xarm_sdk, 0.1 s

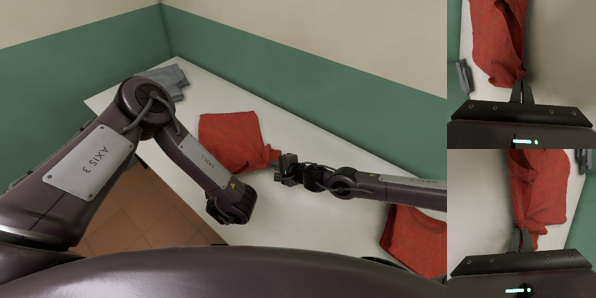R 484 -207 25, 64 34 -69, 69 15 71, 4. L 410 24 28, 70 10 -71, -69 -14 -71, 3. Base. Head 0 54. Camera 128 -3 637, 58 0 -81, 0 -100 0
right.set_servo_cartesian([484.0, -206.8, 25.0, 134.3, -8.3, 110.4])
right.set_gripper_position(34)
left.set_servo_cartesian([409.6, 24.1, 27.7, -134.9, -1.9, -80.2])
left.set_gripper_position(20)
base.move(0.0, 0.0, 0.0)
head.move(0.0, 54.4)

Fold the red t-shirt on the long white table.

right.set_servo_cartesian([476.9, -208.6, 23.0, 133.8, -8.2, 110.5])
right.set_gripper_position(47)
left.set_servo_cartesian([401.6, 22.2, 23.9, -134.0, -2.1, -80.2])
left.set_gripper_position(5)
base.move(0.0, -0.1, 0.0)
head.move(0.0, 54.3)
